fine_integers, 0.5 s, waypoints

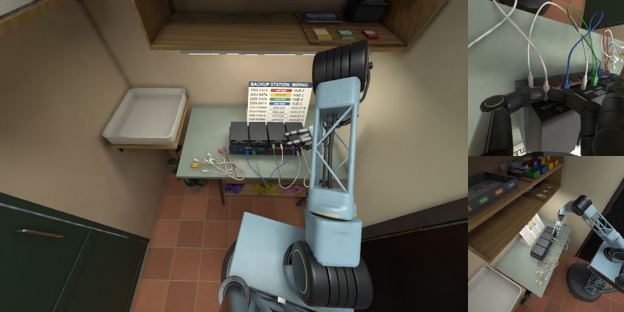R 684 6 104, -20 46 -86, -24 83 50, 2, tips 0 -14 157, 30 121 160, 0 12 160, -30 126 155. Base. Camera 6 223 896, 53 16 -83, 28 -96 0
68387,609,10370,4259,-28769,-7574,223,0,-1387,15739,3034,12089,16033,0,1166,15994,-3034,12633,15518,0,0,0

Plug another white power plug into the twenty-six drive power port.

69646,995,10211,4252,-28771,-7559,0,0,406,14556,3034,12573,15576,0,-1697,13870,-3034,12581,15545,17,0,3
